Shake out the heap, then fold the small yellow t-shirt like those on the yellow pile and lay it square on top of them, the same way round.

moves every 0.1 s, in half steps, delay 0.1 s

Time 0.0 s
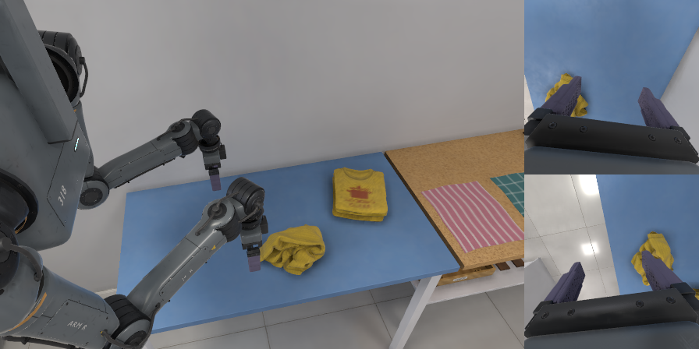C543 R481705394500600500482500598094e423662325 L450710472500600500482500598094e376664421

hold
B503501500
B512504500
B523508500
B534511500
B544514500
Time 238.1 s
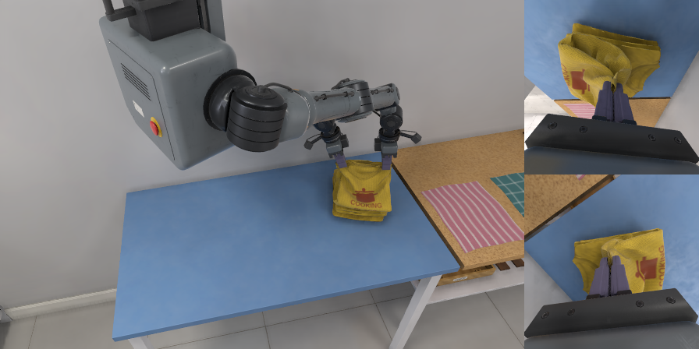C543 R600730500510599498486500401007e549627451 L563730505537593495514500599006e454675506

R503498499e526498482 Le500526494
Re526500482 Le502530490
Re524502482 Le503534488
Re522504483 Le504534489
Re519506486 Le504534489
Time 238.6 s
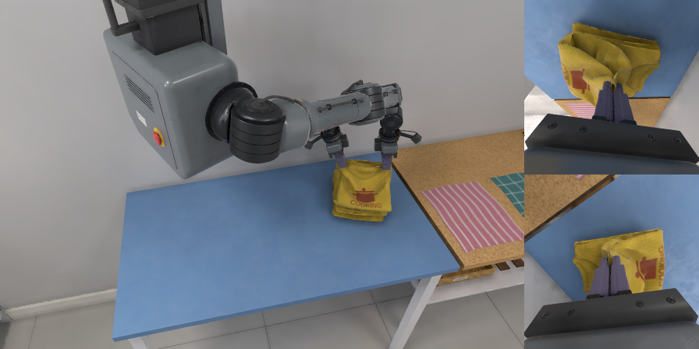C543 R601730500510599499486500401007e554627447 L563730505537593495514500599006e454681504

R500500500e513508488 L500500500e504528489
Re510506491 L500502500e504522491
R500502500 Le504514495
hold
hold
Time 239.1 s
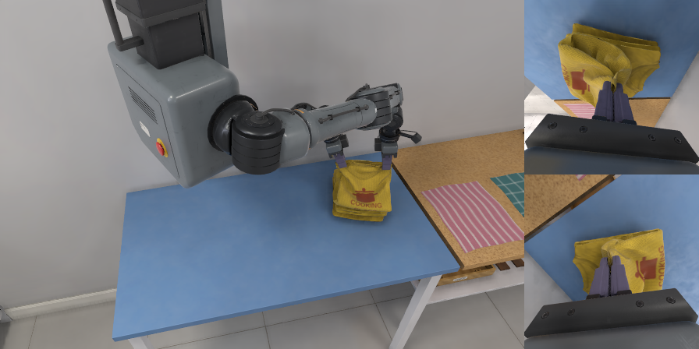C543 R601730500510599498486500401007e558629444 L563730505537593495514500599006e456689502

hold
hold
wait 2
R500502504 L500502504
R502504512499498497500 L502504512
R503508519500498496500 L503506520
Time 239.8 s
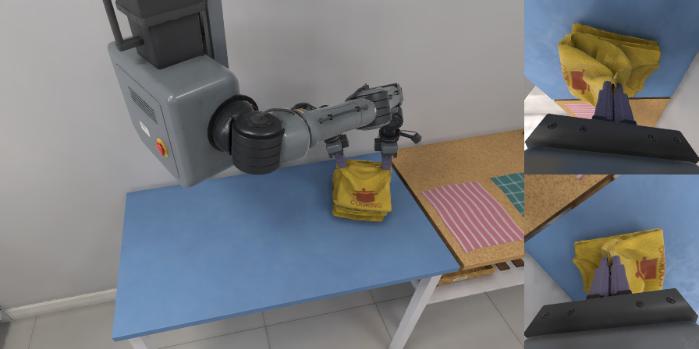C543 R601730500510599498486500401007e556630446 L563730506537593495514500599006e456688503

R503508525500500496500 L503508525
R506510524500500496500 L503510525
R503510525500500496500 L503508525
R503508519500500496500 L503506520
R502504516500498496500 L502504516
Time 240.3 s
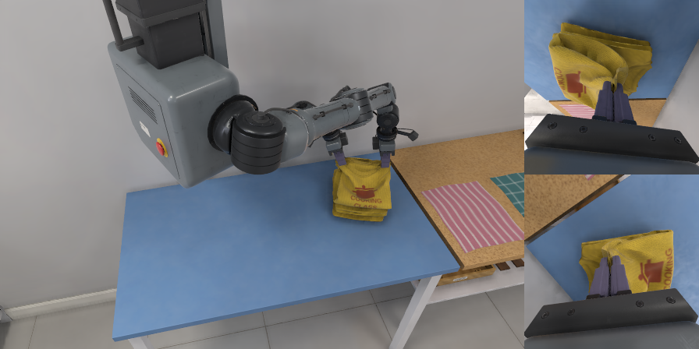C543 R601733507514599498486500401007e545637456 L564732512537593495514500599006e457687505

L502504507
R501500503
L500500500
hold
hold
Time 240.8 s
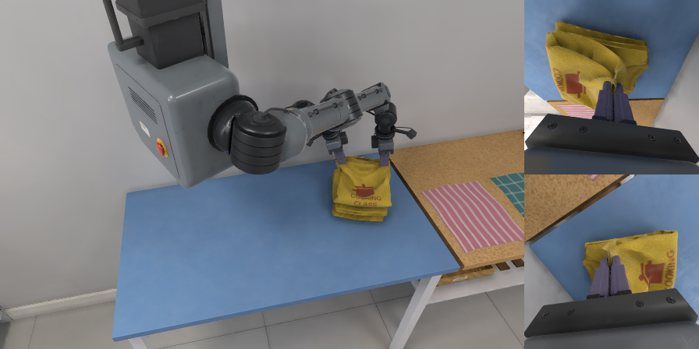C543 R602733508515599498486500401007e543638458 L564733514537593495514500599006e457687506

hold
R500506500 L500504500
R500518500e492522503 L500516500e500516500
R499534502e495538502 L500534500e500534500
R500546500e497546501 L498546499e500544500
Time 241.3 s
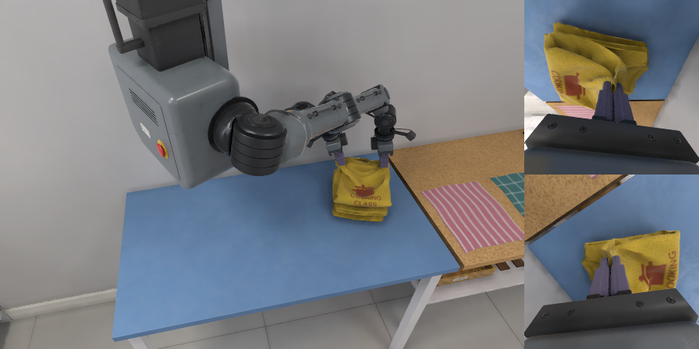C543 R602737508515599498486500401007e542643458 L564737514537593495514500599006e457691506

R502548501e496548500 L500548500e499542502
R502546501e497546501 L500546500e499540502
R500540500e500540500 L500538500e500540500
R500528500e505530498 L501526498e502540494
L501512498
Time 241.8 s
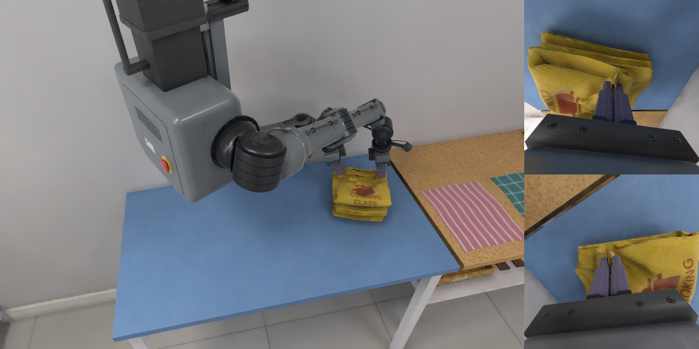C543 R602748508516599498487500401007e542654458 L564748514537593495514500599006e457702506

hold
hold
hold
hold
R501502498
R502502494 L500500496 B501501501
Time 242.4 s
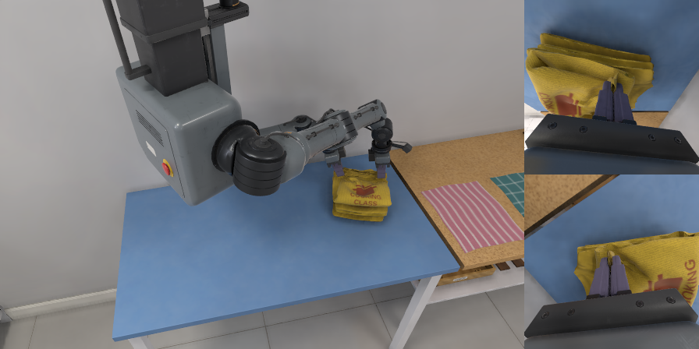C543 R602748508516599498487500401007e542654458 L564749514537593495514500599006e457703506

R503502486500502500500 L503500488500502500500 B501502503
R504500480 L505500483 B502503505
R506500474500502500500 L507500477500502500500 B503505506
R510500470500502500500 L510500474500504500500 B504506507
R509502467500502500500 L510500474 B504506508
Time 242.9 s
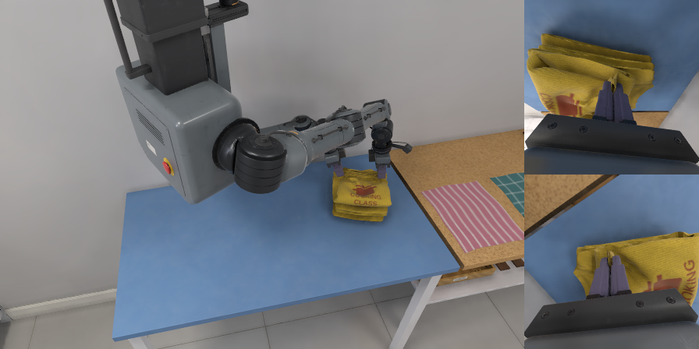C543 R602749508516599498486500401007e551650454 L564749513537593495514500599006e457702508

R509500467500504500500 L509502471498502499500 B503507509
R510500465 L510502470498504499500 B503507509
R506502470499502502500 L507500473 B503506508
R507502473500502500500 L509498478500502500500 B503505506
R507500477500502500500 L507500481 B503504505
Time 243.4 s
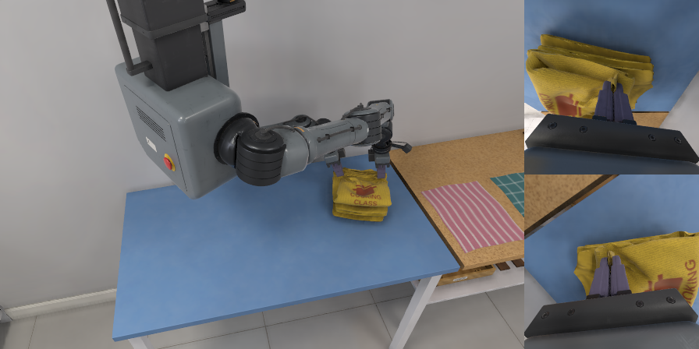C543 R602748508516599498487500401007e559647451 L564749513538593494514500599006e456701510

R504502484 L503502486500502500500 B502503504
R500502494
L499500497
hold
hold
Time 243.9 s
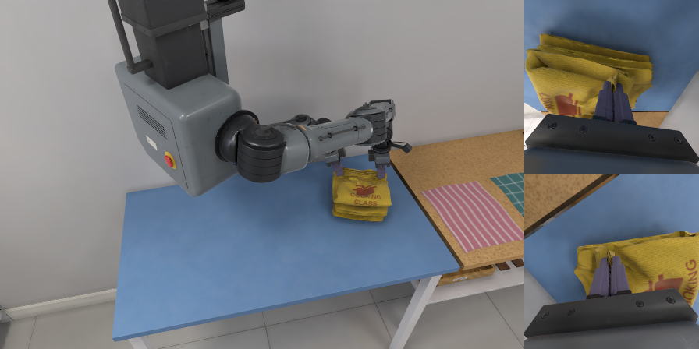C543 R602749508515599498487500401007e560647451 L564749513537593494515500599006e456701511

R500500500
R500500500
hold
hold
R500500500
Re500512496
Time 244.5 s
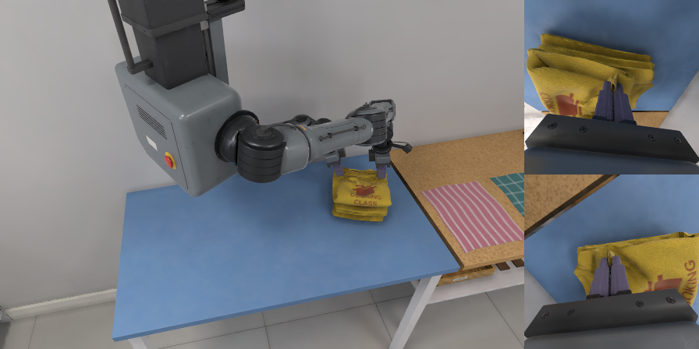C543 R602748508515599498487500401007e560647451 L564749513537593494514500599006e456701511

Re498524493
Re497528492
Re497526492
Re497524492
Re496524494
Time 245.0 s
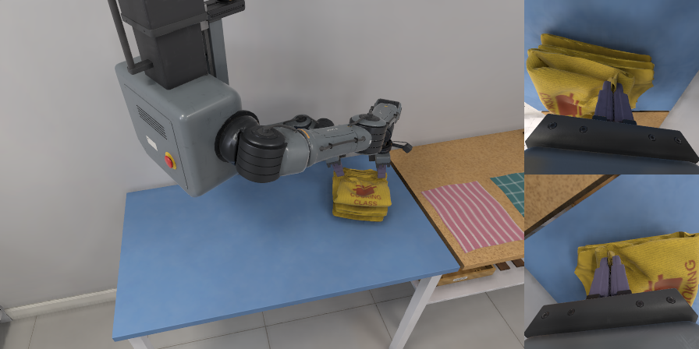C543 R602748508515599498487500401007e560654449 L564749513537593494514500599006e456701511

Re494524493
Re494524493
Re495522491
Re495524491
Re495524491
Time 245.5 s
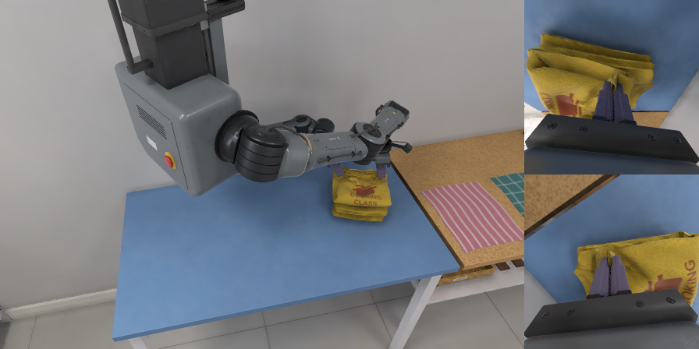C543 R602748508515599498487500401007e558660447 L564749513537593494514500599006e456701511

Re493522495
Re492524493
Re491528490
Re491528490
R499500502e488528491
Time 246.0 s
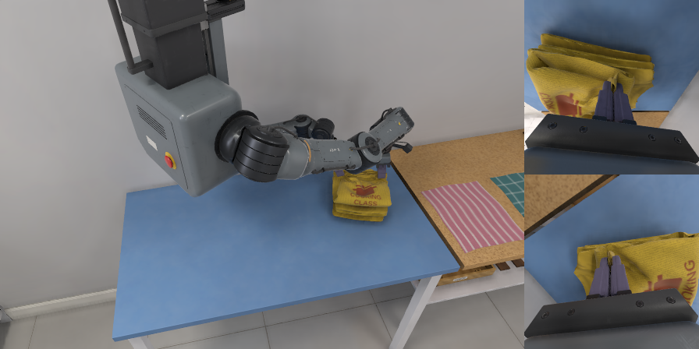C543 R602748508515599498487500401007e556667445 L564749513537593494514500599006e456701511

Re486528492
Re486530492
Re484532491
Re482534491
Re480534492
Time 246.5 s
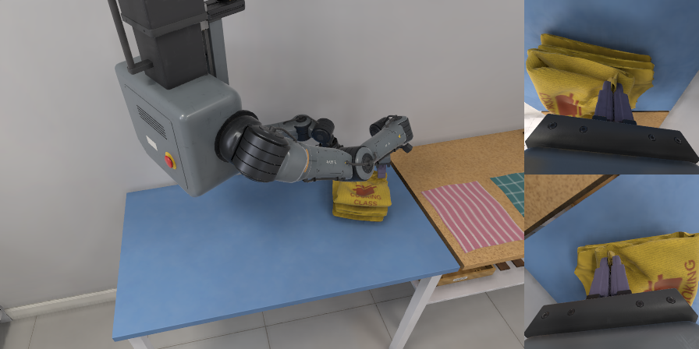C543 R602748508515599498487500401007e552675443 L564749513537593494514500599006e456701511

R500502500e479532494
R501502503e486520499 L501500503
R502502507 L502502507499500502500
R502504512498500499500 L502504512499500504500
R502506516 L502504516498500506500
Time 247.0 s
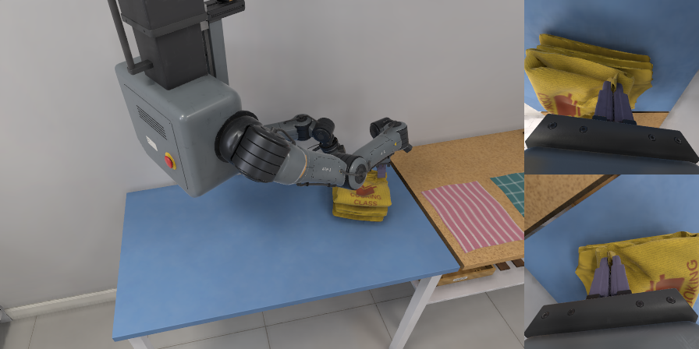C543 R602749509515599497486499401007e549679444 L564749515536593494515501599006e457700511

R501504520497500501500 L503504519498500506500
R501504520 L503504519498500506500
R503504520498500499500 L501504520498498506500
R503506519496500499500 L502504518499498504500
R503504519 L502504518499500504500
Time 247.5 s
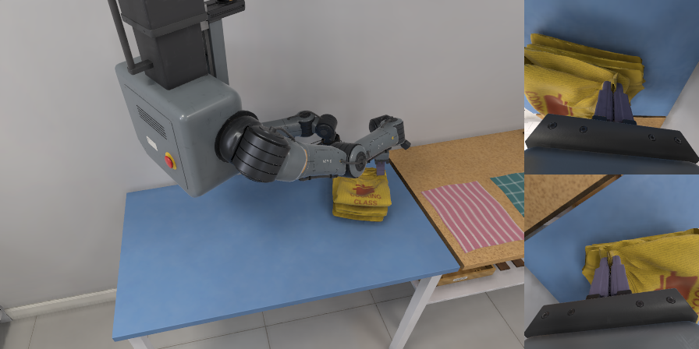C543 R603750515515599494486496401007e549673451 L565750520532595492514504599006e461697512

R502504518498500499500 L502506518498500506500
R503504514 L502504516
R501504513 L502502512500500504500
R502504507500500500500
R501502503
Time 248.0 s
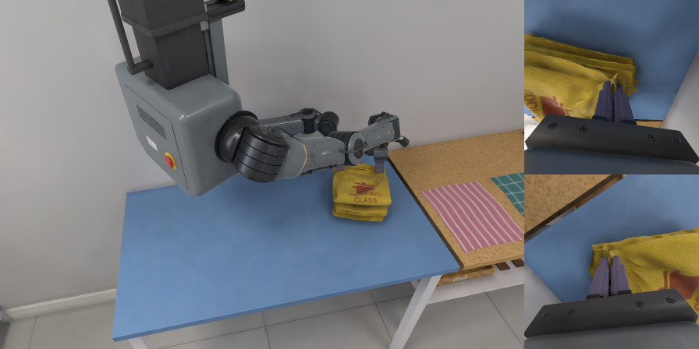C543 R603751518515599493486495401007e548668456 L566751523528596491514505599006e464695514

R499500502500498500500
hold
L499500502
hold
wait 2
R501504503 L501502503
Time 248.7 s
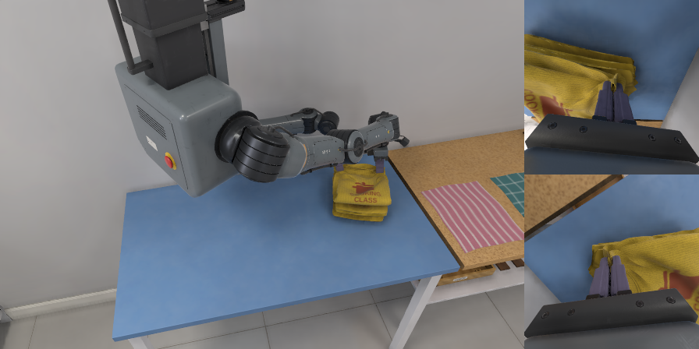C543 R603751518515599493486495401007e548668456 L565751523528596491514505599006e464695514

R501506503503500499500 L501506503502498501500
R500508504505500498500 L500508504503498503500
R500512504505500498500 L499510504505500504500
R502512505505500498500 L500510504506500502500
R500514504505502498500 L500510506505500504500
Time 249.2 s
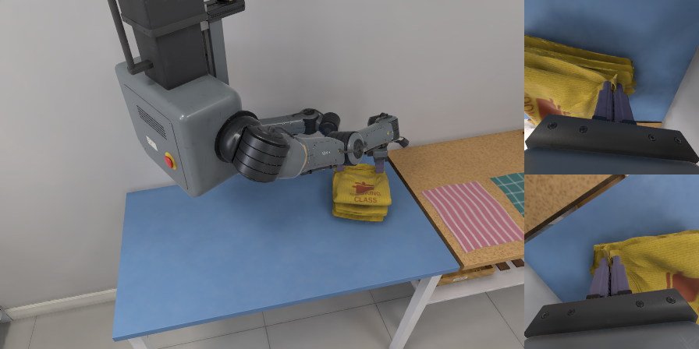C543 R603752519516599495486498401008e548669455 L566753524526596494514503599006e464694515

R499516502 L498510506505500504500
R500514500503500499500 L499508504
hold
R501508498
hold
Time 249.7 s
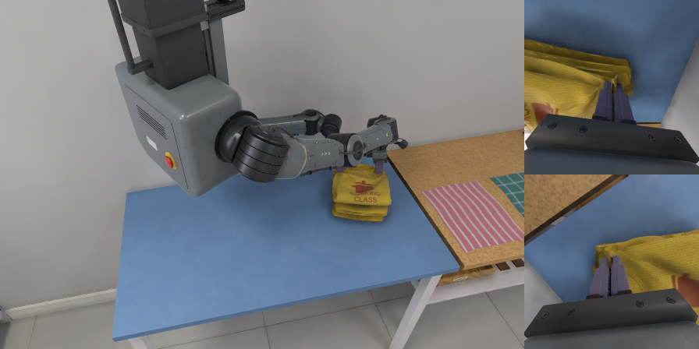C543 R604754520517599497486500401007e548670455 L566754525525597496514501599006e465693516

hold
R500508506506500496518 L497506512506500500520
R501508513509500493532 L498506521510500502533
R500504515509500495500 L499502523510498502500
R500500515507500498535 L499496519508498501537
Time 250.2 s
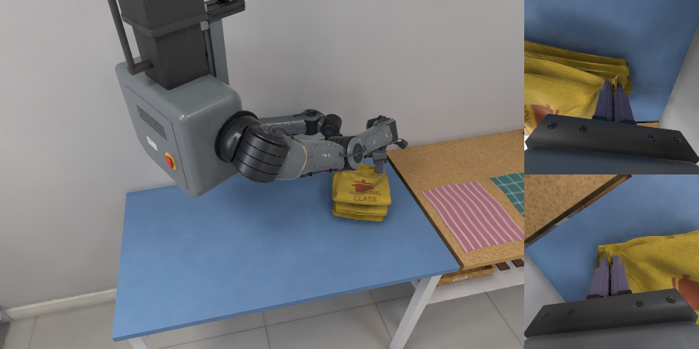C543 R604754521520598501486504401007e547672453 L566754527524597500514497599008e465693518

R500494511506500500500 L500488511506500500500
R499486502504500500523 L500482504
R501482496 L500482500
R501482498 L501484498
R500482500 L500482500
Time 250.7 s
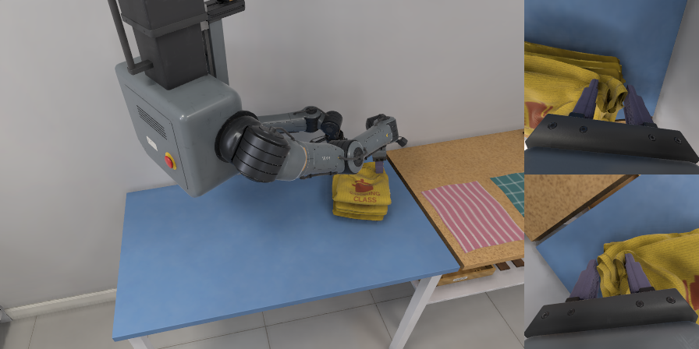C543 R604750523520598505486508401044e548674451 L566750529524597503514493599043e465693518

R500484500 L500480500
R500482500 L500482500500500500503
R501482498 L501482498
R501482498 L501482498
R499482497498500499503 L501482498
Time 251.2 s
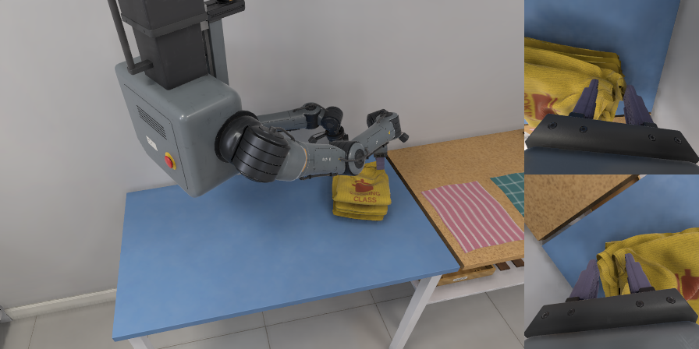C543 R604746523520598505486508401044e549674450 L566746529524597504514493599043e465693517

R499482497 L499482497
R500480500 L499480497
R501480498 L499482497
R499482497 L501482498
R499490497
